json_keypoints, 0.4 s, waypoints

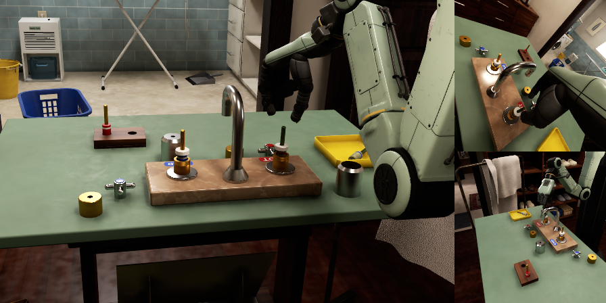R 473 -91 961, 0 -1 -100, 96 27 -1, 22, tips 19 28 148, 20 85 150, 8 52 90, -13 48 79. Base. Camera -272 558 1278, 76 -53 -39, -56 -83 4
{"arm": {"points": [473.8, -89.5, 1081.0, 453.1, -96.7, 961.2, 493.4, -85.6, 960.9], "thumb": [19.1, 27.7, 148.4], "index": [20.0, 84.9, 150.3], "middle": [7.8, 52.1, 89.6], "ring": [-13.4, 48.0, 79.4]}, "base": [0.0, 0.0, 0.000]}

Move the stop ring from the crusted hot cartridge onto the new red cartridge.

{"arm": {"points": [470.4, -95.1, 1081.9, 450.0, -101.6, 962.0, 490.4, -90.5, 961.8], "thumb": [19.3, 28.0, 148.5], "index": [19.8, 84.8, 150.3], "middle": [7.4, 52.3, 89.3], "ring": [-13.5, 48.2, 79.0]}, "base": [-0.2, 0.1, 0.000]}
